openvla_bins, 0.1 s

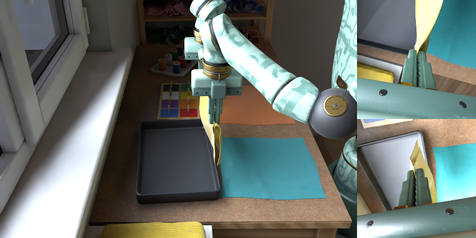R 71 -109 1126, -2 84 54, 100 -1 6, 2. L 86 -3 961, 0 84 54, 100 -3 6, 3. Base. Camera 715, -3 -84 -54

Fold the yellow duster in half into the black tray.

122 129 125 128 126 132 6 122 130 125 128 126 132 11 128 128 128
